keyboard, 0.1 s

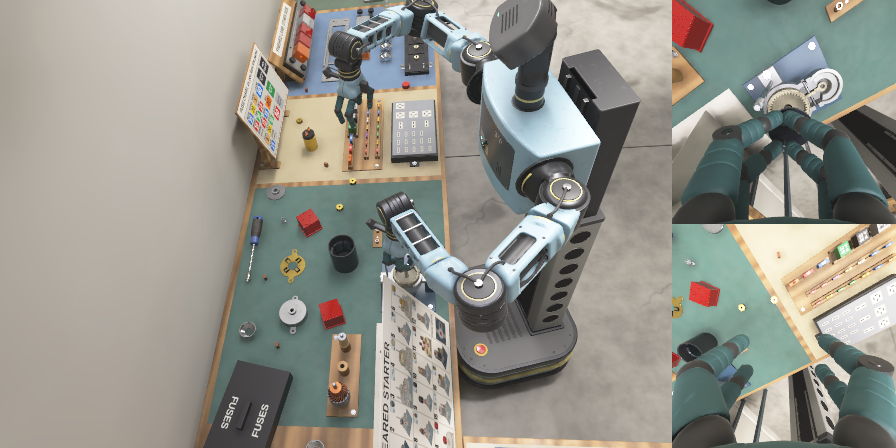R -108 1042 1157, -1 100 0, 58 0 82, 69, tips 19 -43 131, 19 43 131, -19 43 131, -19 -43 131. L -14 1176 729, 2 100 1, 60 -2 80, 0, tips 19 5 130, 19 -8 130, -19 -8 131, -19 8 130. Base. Camera 2124, -13 80 59, 99 16 0

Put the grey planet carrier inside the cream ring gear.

L> f2 ring 0 -1 0
